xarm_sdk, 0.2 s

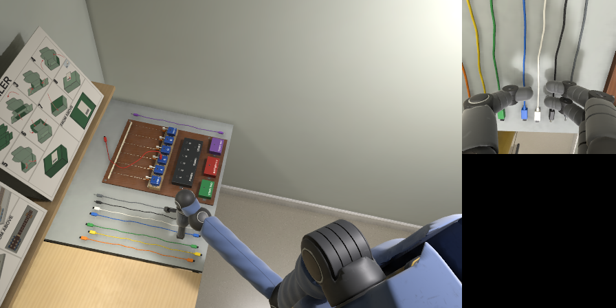R 257 -706 14, -1 1 -100, -59 -81 0, 19, tips 0 -22 159, 15 20 160, -15 20 160. Base. Camera 505 -137 1557, -32 -45 -83, -90 42 12
arm.set_servo_cartesian([257.0, -705.7, 14.2, -179.9, 0.5, -36.2])
arm.set_gripper_position(108)
arm.move_thumb(0.0, -21.7, 158.7)
arm.move_index(15.2, 20.3, 160.3)
arm.move_middle(-15.2, 20.0, 160.1)
base.move(0.0, 0.0, 0.0)

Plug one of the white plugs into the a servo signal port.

arm.set_servo_cartesian([256.9, -705.7, 11.7, -179.9, 0.5, -36.2])
arm.set_gripper_position(109)
arm.move_index(15.2, 20.3, 160.2)
arm.move_middle(-15.2, 20.5, 160.0)
